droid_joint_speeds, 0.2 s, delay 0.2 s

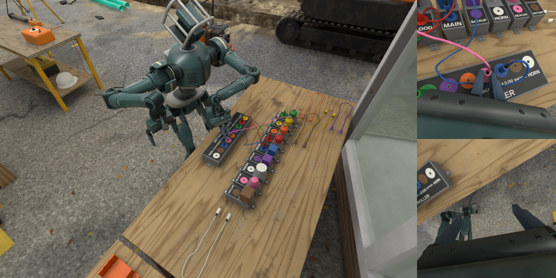R joints 132 75 -111 96 -78 108 -159, 397 -441 236, 0 0 -100, 0 -100 0, 110. L joints 85 -1 -95 93 43 -82 86, 486 -122 74, 64 -13 -76, -22 -98 -2, 13. Torso joints 371. Base. Camera 1086 -725 988, -53 42 -74, 65 75 -4

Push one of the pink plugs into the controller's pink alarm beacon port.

[0.00, 0.00, 0.00, 0.00, 0.00, 0.00, 0.00, 0.00, 0.00, 0.00, 0.00, 0.00, 0.00, 0.00, 0.00, 1.00, 0.000, 0.000, 0.000, 0.00]
